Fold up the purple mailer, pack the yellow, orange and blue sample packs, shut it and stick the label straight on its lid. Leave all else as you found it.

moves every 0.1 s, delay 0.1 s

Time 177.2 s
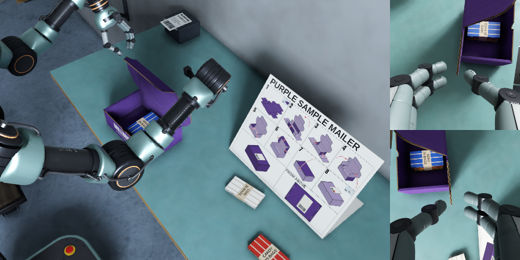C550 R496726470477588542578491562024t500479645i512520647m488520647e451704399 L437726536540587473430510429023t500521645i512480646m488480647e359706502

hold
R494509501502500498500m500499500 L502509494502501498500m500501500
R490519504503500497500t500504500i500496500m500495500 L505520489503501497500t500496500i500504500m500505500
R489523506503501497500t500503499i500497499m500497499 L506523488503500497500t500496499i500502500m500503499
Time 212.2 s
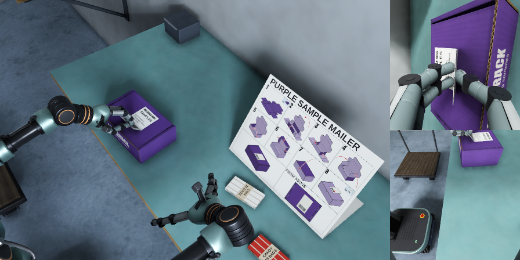C550 R490744399447556563576499565126t500398626i512601630m488602629e454718319 L442758480568565533450575456000t500507645i512492646m488492647e338729414

L503497503488500514500t500510500i500491500m500491500
L503498503487500515500t500507500i500496500m500496500
L504500503486500516500t500516501i500490501m500490500
L505501504484500517500t500511501i500496501m500496500
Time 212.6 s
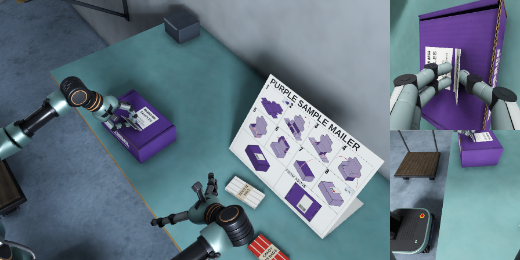C550 R490744399447556563576499565126t500398626i512601630m488602629e454718319 L443758481553583520437553444009t500513644i512487646m488487647e350727424

L505501504483500518500t500513500i500493500m500493500
L503502504484500518500t500509500i500495500
L503502503484501519500
L502503501485501518500t500502500m500498500
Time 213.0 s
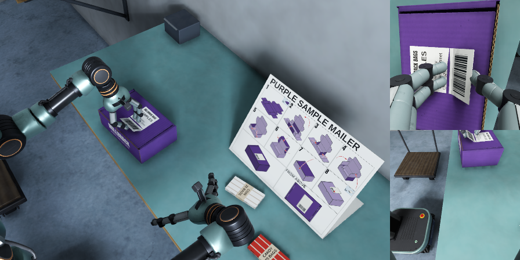C550 R490744400447556563576499565126t500398626i512601630m488602629e454718319 L445759483529596498427520434031t500528645i512480646m488480647e367720436

L500502500489500512500t500499500
L499502499494499506500t500497500
Lt500497499i500504499m500503499
L497504498t500491498i500508498m500508499
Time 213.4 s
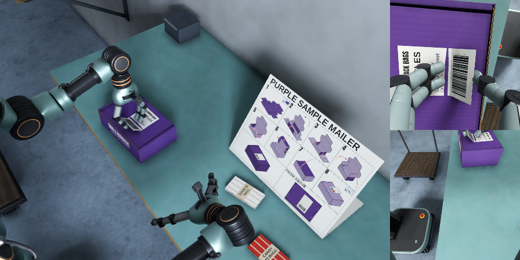C550 R490744400447556563576499565126t500398626i512601630m488602629e454718319 L446760483510598481426495433034t500529645i512478647m488478646e378711444

Lt500486496i500512496m500512497
Li500509497
Lt500490497i500507498m500508498
Lt500496500i500501501m500504500
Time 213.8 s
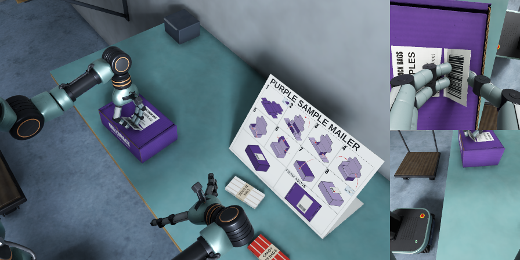C550 R490744399447556563576499565126t500398626i512601630m488602629e454718319 L445760482510598481426494433015t500520642i512489643m488485644e378711443

L499502500t500500502i500497502m500501501
L498503499t500505503i500489503m500494502
L497503498t500510503i500484503m500487502
L496502497t500506502i500490502m500490502
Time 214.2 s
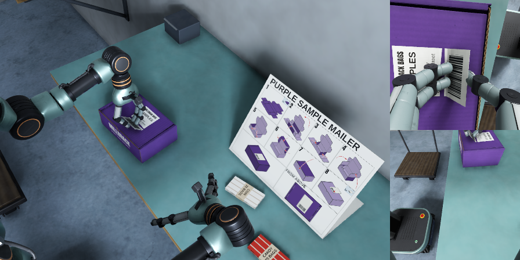C550 R490744399447556563576499565126t500398626i512601630m488602629e454718319 L445760483510598481426494433016t500520644i512487645m488486645e378711443

L496501497t500512501i500489501m500482502
L495501497t500508501i500497500m500484503
L495501497t500515501i500492500m500475503
L496502497t500510500m500477502
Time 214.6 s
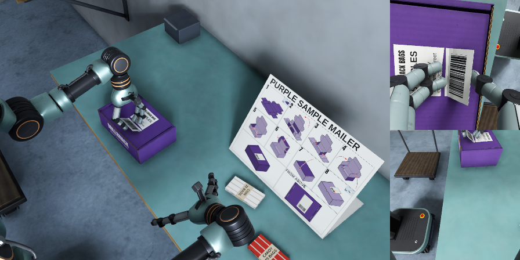C550 R490744400447556563576499565126t500398626i512601630m488602629e454718319 L444760482510598481426494433033t500527645i512473647m488480644e377712443

L498502499t500503500m500478502
Lt500498500m500482502
Lm500485502
Lm500487502
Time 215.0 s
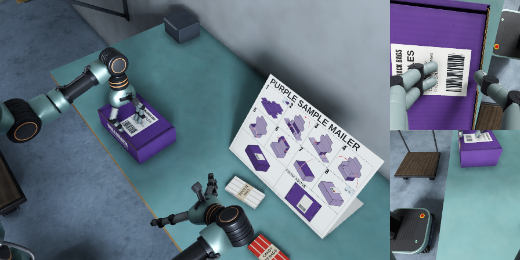C550 R490744399447556563576499565126t500398626i512601630m488602629e454718319 L443760481510598481426495433050t500535646i512468647m488466645e376713442

L499503500
L499498500m500489502
L500493501500501500500t500505500i500495500m500485502
L502488502501502499500t500507500i500493500m500487500
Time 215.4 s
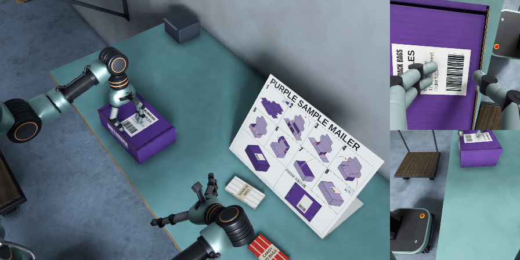C550 R490744399447556563576499565126t500398626i512601630m488602629e454718319 L443759481510598481426495433054t500534646i512468647m488457647e376713442

L504487503502502497500m500502500
L510493508504501495500m500509499
L515501512505500494500
L512509509504500495500
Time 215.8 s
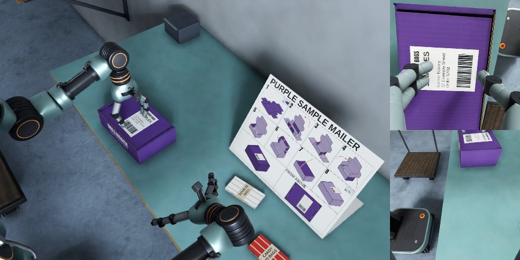C550 R490744399447556563576499565126t500398626i512601630m488602629e454718319 L447755484514598485424501435064t500540646i512461647m488457647e377712443

L506513505m500503500
L501511502501500499500
L499507500m500501500
L498504499
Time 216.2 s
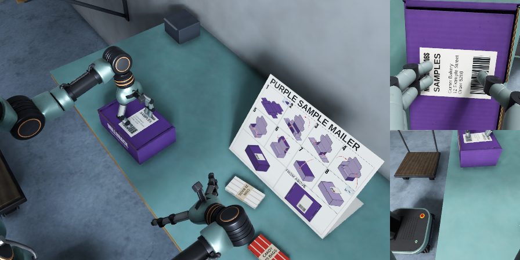C550 R490744400447556563576499565126t500398626i512601630m488602629e454718319 L450760487518598488424506435062t500540646i512461647m488461646e378711443

hold
hold
Lt500501500
hold
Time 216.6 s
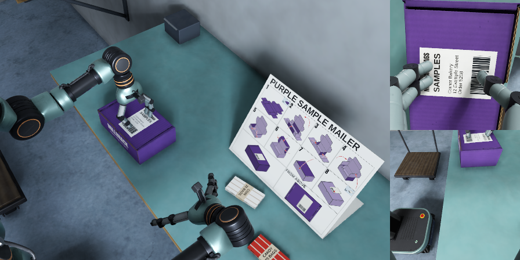C550 R490744399447556563576499565126t500398626i512601630m488602629e454718319 L450760487518598488424506435062t500540646i512461647m488461646e378711443

hold
L497497499
L497490499
L498480499500500499500
L496473496501500498500
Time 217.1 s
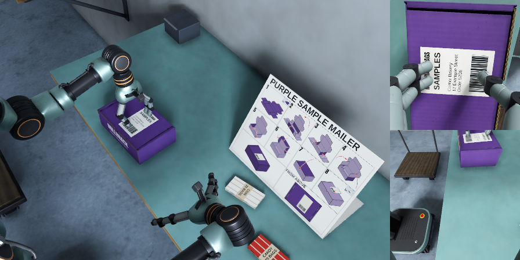C550 R490744400447556563576499565126t500398626i512601630m488602629e454718319 L450757487518598488424506435062t500540646i512461647m488461647e378711443

L490466491504500496500
L484462487507500493500
L480463483509500489500
L477466481510500488500
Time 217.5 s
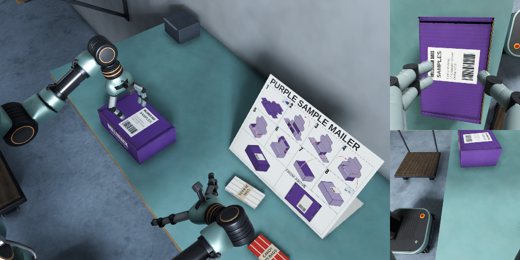C550 R490744399447556563576499565126t500398626i512601630m488602629e454718319 L445742483526596496425518436062t500540646i512461647m488461647e373715441

L479471483509500489500
L485478487507500491500
L492488493
L497496498
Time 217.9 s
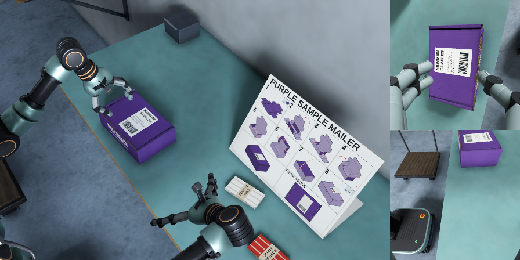C550 R489744399447556563576499565126t500398626i512601630m488602629e454718319 L438731476541591508430537439062t500540646i512461647m488461647e360722435

hold
hold
hold
hold
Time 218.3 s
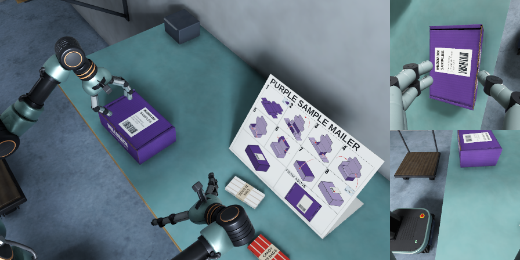C550 R490744400447556563576499565126t500398626i512601630m488602629e454718319 L438731476541591508429536439062t500540646i512461647m488461647e359722435

hold
L499499500
hold
hold
hold
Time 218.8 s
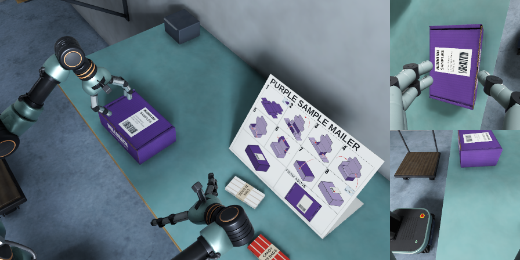C550 R490744399447556563576499565126t500398626i512601630m488602629e454718319 L438731476540591508429536439062t500540646i512461647m488461647e359722435

hold
hold
hold
hold
